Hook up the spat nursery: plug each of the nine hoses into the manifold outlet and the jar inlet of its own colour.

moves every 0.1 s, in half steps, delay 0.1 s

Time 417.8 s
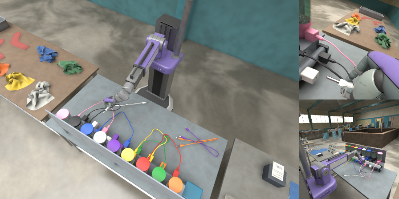C556 R433786417481594473417499556000t515538622i516561622m507533570r492529563l483531556e477738441

R489596493
R482584497
R472568502
R461548507
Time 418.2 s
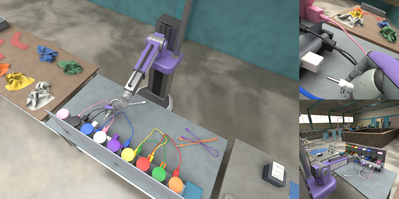C556 R430806414481595474417499556000t515538622i516561622m507533570r492529563l483531556e474754438

R453532510t505536479
R453518510t505533482i506468486
R457512508t503526488i504476491
R465506505t502518492i503484495
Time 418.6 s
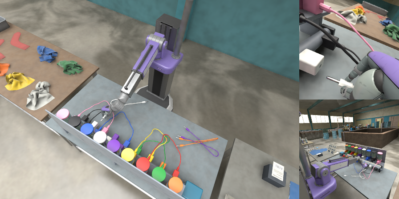C556 R422814416482595474417499556000t515538622i516561622m507533570r492529563l483531556e467761438

R478502504i502483495
R488498503
Rt502518493
hold
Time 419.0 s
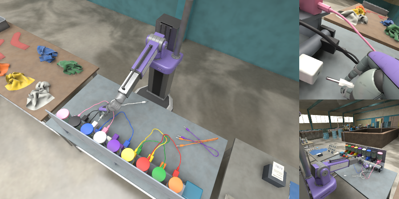C556 R416815416482595474417500556000t515538622i517563622m507533570r492529563l483531556e463762438

hold
hold
hold
hold
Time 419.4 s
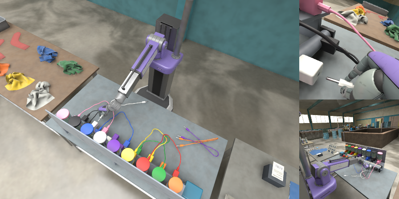C556 R416815416481595474417499556000t515538622i517562622m507533570r492529563l483531556e462762438

R502498502
hold
hold
hold
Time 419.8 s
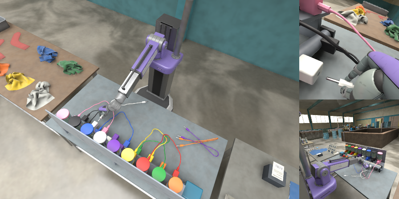C556 R417814416481595474417499556000t515538622i517562622m507533570r492529563l483531556e463762438

R496498496
R493496491498500500500
R491496489
R491496489
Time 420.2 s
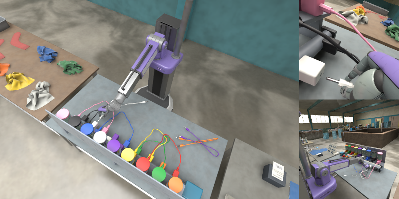C556 R416814415481594473417500556000t515538622i517562622m507533570r492529563l483531556e462762437

R493496489
R493496489
R493498491
R495498494498500500500
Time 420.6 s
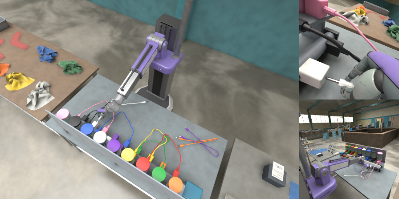C556 R414814412481594473417500556000t515538622i517562622m507533570r492529563l483531556e461762435

R498498496492498503500
R502498498487496509500
R504500500485494511500
R504500500483492511500
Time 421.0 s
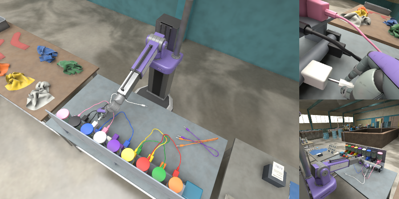C556 R414814411478592467416500555000t515538622i517562622m507533570r492529563l483531556e461763436

R502500500481492510500
R500500500483494509500
R500500502490496505500
R500498502
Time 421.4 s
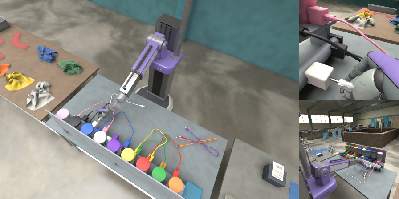C556 R414814410474586457414500551000t516538622i516562622m507533570r492529563l483531556e464765441

hold
R502498502498500500500
hold
R500498502
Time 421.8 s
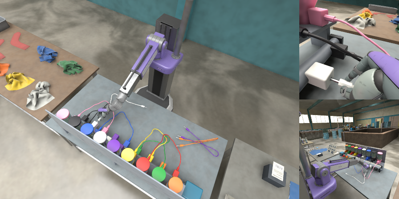C556 R414814410474586455414500551000t516538622i516562622m507533570r492529563l483531556e464766442

hold
R500496500t502521491i503480494
R498498498500502500500t502522490i503479493
R497498494500506500500t502524489i503477492
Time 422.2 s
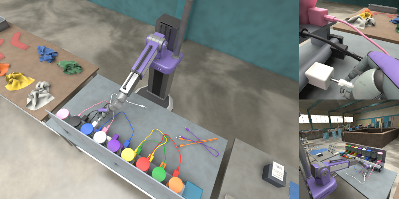C556 R414814410474586456414500551000t516538622i517562622m507533570r492529563l483531556e464766442

R495498488500512502500t503527486i504472490l500500502
R495498486500514502500t504531483i506468487
R495498484498514500500t506534480i507464484
R495498484498514500500t507537477i508460481l501500501
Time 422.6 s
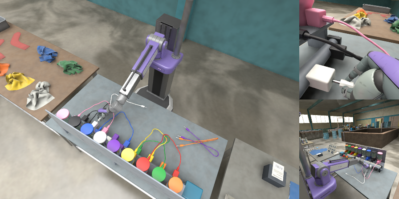C556 R414814409470586458418500558000t513539622i516563622m507533570r492529564l483531556e464766438

R497500486500512500500t509540473i509457477
R499500490
R497500494500498500500
R494500500498490500500
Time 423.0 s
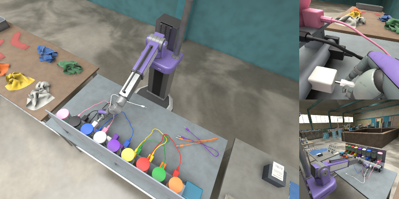C556 R413814407468586460422500563000t512541621i516564622m507533570r492529564l483531556e464766434

R496500506498482500500
R500500506500484500500
R500500504500490500500
Rt507536477i508459480
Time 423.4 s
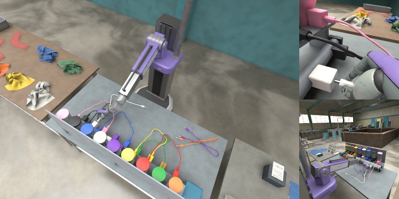C556 R413814408471586457417500556000t514540621i516563622m507533570r492529564l483531556e464766437

Rt507537476i509458479
Rt507539474i509456477
Rt507537476i509459479
R500500502498500500500t505530483i506466486l501500500
R500500502498500502500t503522489i504475491
Rt502515494i502483496r499500498
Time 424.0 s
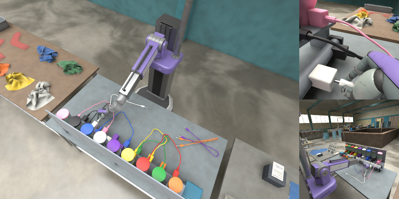C556 R413814408471586457417500555000t515540622i516563622m507533570r492529564l483531556e464766438

R500498502500498500500t501511496i499486497r499500499
R501500508t501510496i495489497
R503502516500496500500t502508497i499492498m500500501l500500502
R506502523498494500500t501508497i499493498m500500503r500501501l500500503
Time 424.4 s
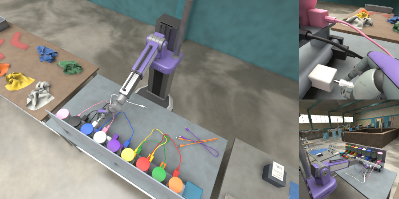C556 R413814408471585456416500555000t515538622i517562622m507533570r492529563l483531556e464766439

R508502525496494502500t500507498i500494499m500500504r500501502l501500504
R508502525496492502500t498507498i500495499m500501505r500500503l501500505
R504500520496492502500i500496499m500501505r499500504l501500505
R503500514t498507498m500501505r499500503l501500505
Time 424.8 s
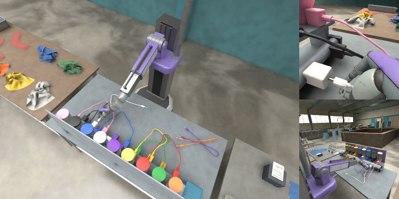C556 R415815412473584453414500550000t517536623i516562622m507533575r492529567l483531560e465767444

R501498508498498502500m500501504r500500503l500501504
Rt499506498i500497500m500501503l500501504
Rm500501503r500500501
R500500502r500501501
Rm500500503l501500502
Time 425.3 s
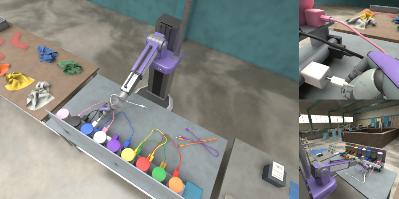C556 R415815413473583452413500549000t515539622i516560622m506534579r492530573l482531565e466767447

hold
R498498500t501508498i501494499
R496498496500502498500t502512495i502489497m500500499r500499497l501500498
R497498492t502515494i502487496m500499496r500499496l501500496
R497498488t503517493i503485496m500499496
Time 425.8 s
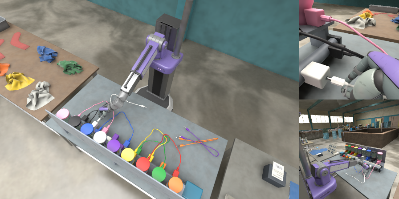C556 R415815413473584452413500550000t514540622i516559622m506534579r492530572l483531565e466767447

R497498486500498500500t503518493i503484495m500499496r499499496l501500496
R498500482t504518492i503483494m501499496r499499496
R498500478t504520492i503482494r500500496
R496502476t504520491i504480493
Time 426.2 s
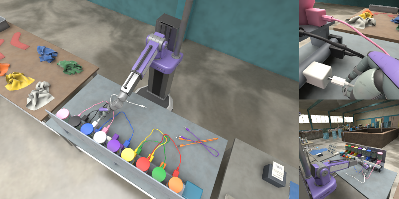C556 R415815411473584453413500550000t514542622i516560622m507534576r492529568l483531560e466767445

R496502476t504521490i504478492m500499498
R494502477t503521489i502476491
R494498479t502522489i501475491r499500498
R492500481t503523488i503474490
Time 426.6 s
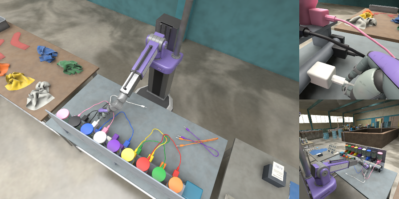C556 R414815409473584453413500550000t515543621i517561622m507534574r492529567l483531559e465768443

R490500479
R488498477t505525487i505472489m500499498r500500497l501500500
R490496475t505526486i505471488m500499497
hold
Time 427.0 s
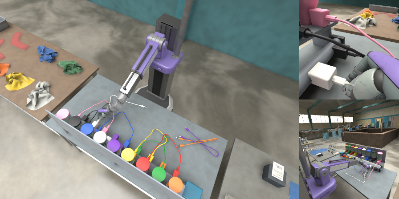C556 R414815409473584453414500551000t513543621i516560622m506534574r492529566l483531559e464768442

Rt506527485i506469487m501499497r500500497l500500499
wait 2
R495500492500498500500t506524487i505473489m500499499r499500500l500500501
R495498486498496502500t504509495i503485496m500500505r499501506l501499505
R495498490t502491500i500501500m499501511l500501508
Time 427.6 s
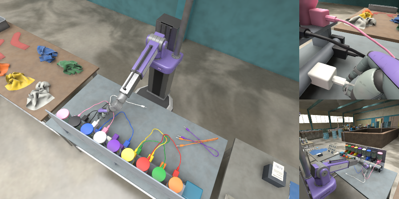C556 R414815409473584454414500551000t513543621i516560622m507533572r492529564l482531557e464767441

R498496500t502485501i499507501m500501508r500502511l500501508
R503488510t502485501i499508501
R508478523i499506501m500502507
R511460535500494500500t500497500r500501503l500501505
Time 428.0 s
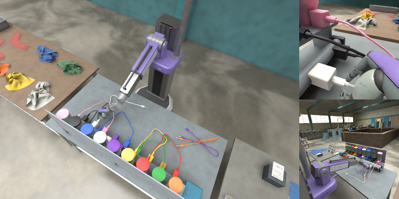C556 R414814409473584453413500550005t515530622i515566623m507534581r492531575l482531566e465767443

R512442545500488500500
R509426557500476498500t500501500m500501501
R504416569498462498500i500499500
R497418580498446496500i500498500
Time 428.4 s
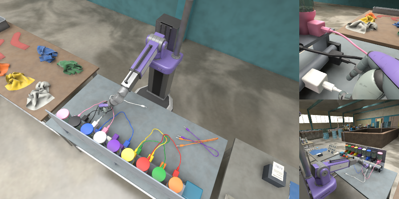C556 R416804417477584451409500542010t515527622i515569623m506536587r492532578l482532570e467758454

R493428586498436496500
R491454588498432498500
R491480588498432498500
R493504586500432498500
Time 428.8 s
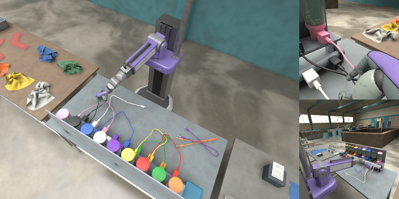C556 R417791433501584445400503503009t515528622i515567623m506536587r492532579l482532570e461745481

R497520588500430498500
R501528590500428498500
R506530597500424496500
R510532601500422496500
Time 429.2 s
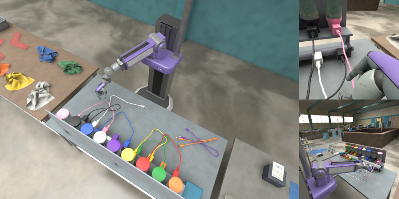C556 R417793451526584452409504459009t515528622i515567623m506536587r492532579l482532570e448747503

R512532601500422496500
R512532597500426496500
R511530587502430496500
R510526571504444496500
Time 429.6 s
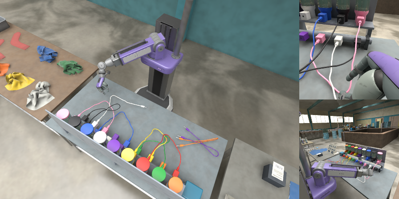C556 R420799471547583470441504419009t515528622i515567623m506536587r492532579l482532570e433752519

R508520551504460496500
R505512531504476496500
hold
R502502502502496498500
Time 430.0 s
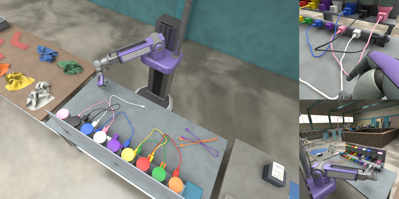C556 R421803483554583486466506406009t515528622i515567623m506536587r492532579l482532570e424756524

hold
hold
hold
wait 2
R502500498
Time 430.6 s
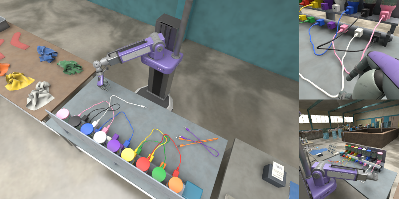C556 R422804483555583487468507405009t515528622i515567623m506536587r492532579l482532570e423756524

hold
hold
hold
B499501500
B498508500
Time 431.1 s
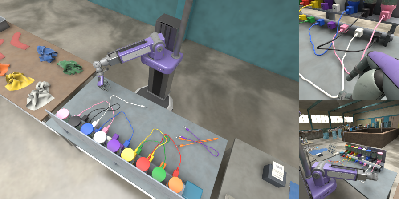C556 R422804483555583487468507405009t515528622i515567623m506536587r492532579l482532570e423756523

B496520500
B493533500
B491545500
B489553500
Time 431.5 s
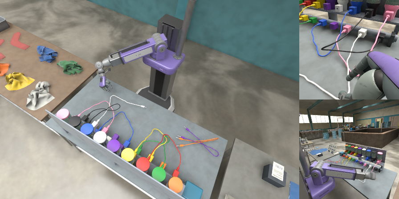C556 R429804480555582487468507405009t515528622i515567623m506536587r492532579l482532570e431756521

R502498500 B488558500
B487561500
B487560500
B488555500
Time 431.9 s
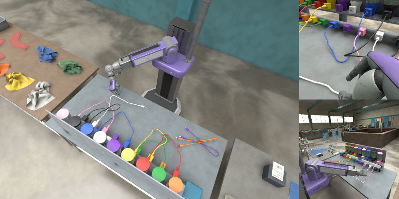C556 R452804471555582487468507405009t515528622i515567623m506536587r492532579l482532570e454756512

B490548500
B492538500
B495525500
B497512500
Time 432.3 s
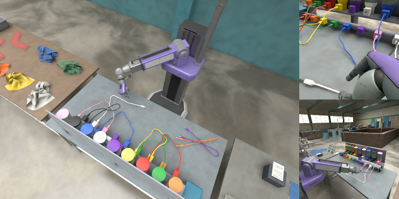C556 R473804464555583488468507405009t515528622i515567623m506536587r492532579l482532570e474756505

hold
hold
hold
hold
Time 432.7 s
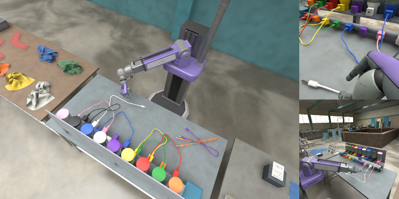C556 R475804463555583487468507405009t515528622i515567623m506536587r492532579l482532570e477756504

R508502497
R519504492500498500500
R535510485500496500500
R550514478500494500500
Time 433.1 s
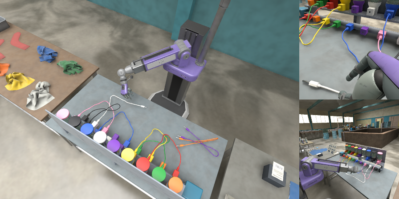C556 R477804462555582488469507405009t515528622i515567623m506536587r492532579l482532570e478757503

R562524475500494500500
R571534472500494500500
R569542472500494500500
R564546473500494500500
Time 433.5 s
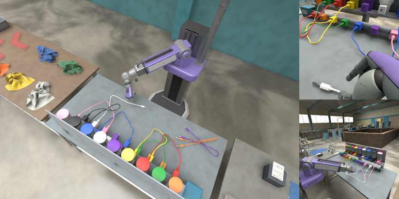C556 R488809457556583490472507404009t515528622i515567623m506536587r492532579l482532570e487760499

R554548476500494500500
R542548481
R527542488
R517534493498498502500
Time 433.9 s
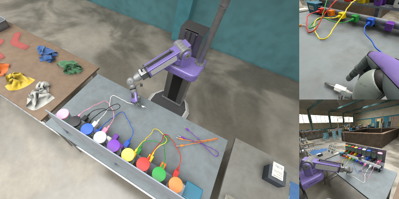C556 R499819452556583492476507403009t515528622i515567623m506536587r492532579l482532570e496768494

R510524499
R504514500500500500500
hold
hold
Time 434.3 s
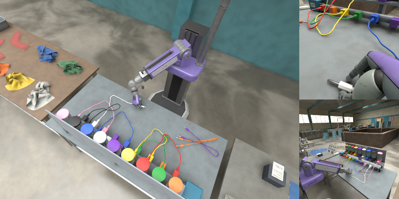C556 R502824451556583492477507403009t515528622i515567623m506536587r492532579l482532570e497772493

hold
Rt500503500i501496499
R500502502500500498500t500505500i501494499
Ri500496499
R500500500500500500500t500504500i499501500
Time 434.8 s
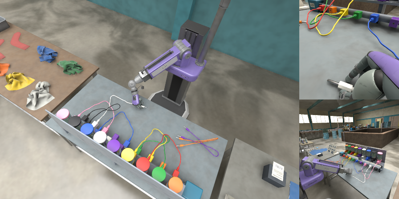C556 R502824451556582492476507403004t515531622i516563622m506536587r492532579l482532570e497772493

Rt499504500
R500500502t500504500
Rt500504500
Rt500505500
